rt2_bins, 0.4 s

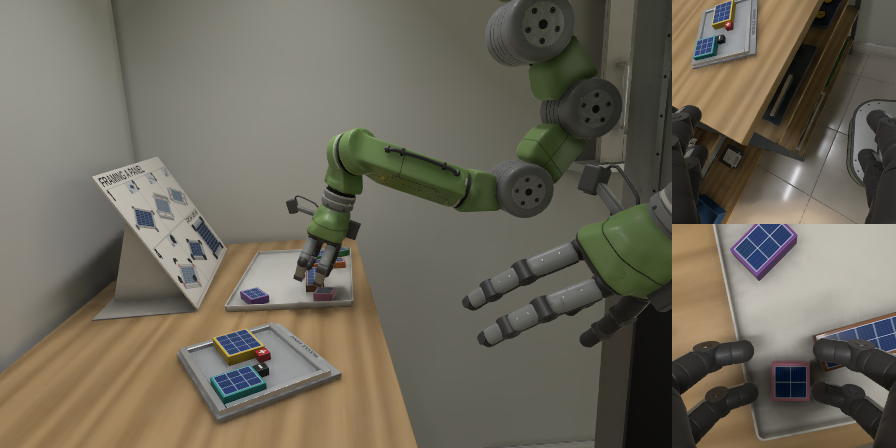R 456 -319 44, 32 -18 -93, -49 -87 0, 41, tips 18 -28 131, 18 28 130, -18 29 130, -18 -28 131. L 350 165 140, 33 -62 -71, -94 -17 -28, 126, tips 18 74 147, 18 -74 147, -18 -74 147, -18 74 147. Base. Camera 665 527 350, -29 -93 -23, -95 31 -5

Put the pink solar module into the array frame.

0 124 124 118 129 128 126 170 128 127 128 128 128 128 128 128 128 128 128 128 128 128 128 128 128 128 0 128 128 128 128 128 128 128 128 128 128 128 128 128 128 128
